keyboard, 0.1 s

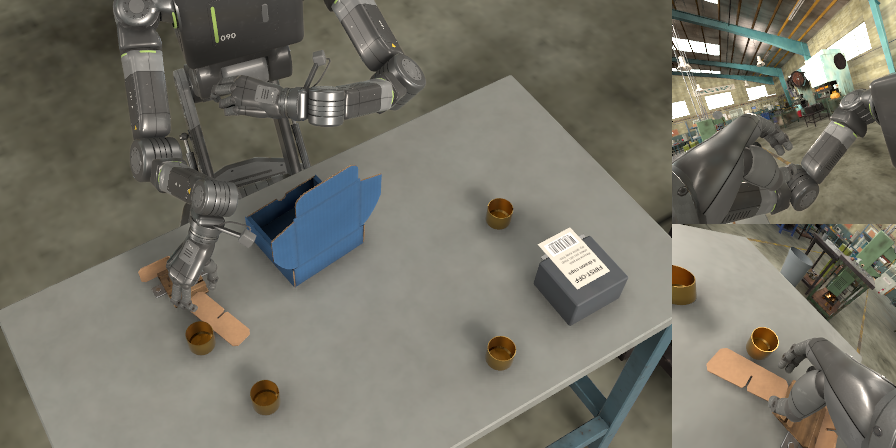R -292 1580 959, 7 100 -4, -66 2 -75, 44, tips 15 18 124, 23 76 125, 7 77 125, -10 40 66, -21 39 60. L -236 1347 1279, -65 66 37, 74 67 11, 20, tips 16 -30 124, 24 -64 125, 6 -65 125, -10 -41 66, -22 -38 59. Base. Camera 1634, -1 81 58, 100 1 0

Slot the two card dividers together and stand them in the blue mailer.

R> f4 s2 j1 z2 L> x1
